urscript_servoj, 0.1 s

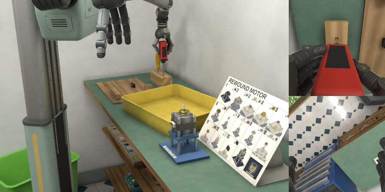R joints 7 133 -14 105 -73 40 13, 362 -558 1350, 0 0 -100, 0 100 0, 126, tips 0 -75 145, 23 74 147, 0 74 147, -23 74 147. L joints 71 76 -121 25 -59 41 79, 257 848 1018, 1 -1 -100, -89 -46 0, 35, tips 0 27 145, 23 -24 146, 0 -26 146, -23 -23 146. Torso joints 935. Base. Camera 628 -1426 1528, -20 92 -32, 98 20 -3
servoj([0.1292, 2.3264, -0.2466, 1.8296, -1.2740, 0.7014, 0.2200]) # right
rq_move(0) # right
set_thumb([0.000, -0.075, 0.145]) # right
set_index([0.023, 0.074, 0.147]) # right
set_middle([0.000, 0.074, 0.147]) # right
set_ring([-0.023, 0.074, 0.147]) # right
servoj([1.2439, 1.3299, -2.1142, 0.4348, -1.0259, 0.7239, 1.3827]) # left
rq_move(184) # left
set_thumb([0.000, 0.027, 0.145]) # left
set_index([0.023, -0.024, 0.146]) # left
set_middle([0.000, -0.026, 0.146]) # left
set_ring([-0.023, -0.023, 0.146]) # left
set_torso([0.935])
set_base([0.000, 0.000, 0.0000])

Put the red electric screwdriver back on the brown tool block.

servoj([0.1265, 2.3287, -0.2409, 1.8310, -1.2750, 0.7031, 0.2240]) # right
servoj([1.1567, 1.3018, -2.1432, 0.4254, -0.9013, 0.7933, 1.4905]) # left
rq_move(213) # left
set_thumb([0.000, -0.011, 0.127]) # left
set_index([0.023, -0.001, 0.137]) # left
set_middle([0.000, -0.002, 0.138]) # left
set_ring([-0.023, -0.001, 0.137]) # left
set_base([0.000, 0.000, 0.0002])
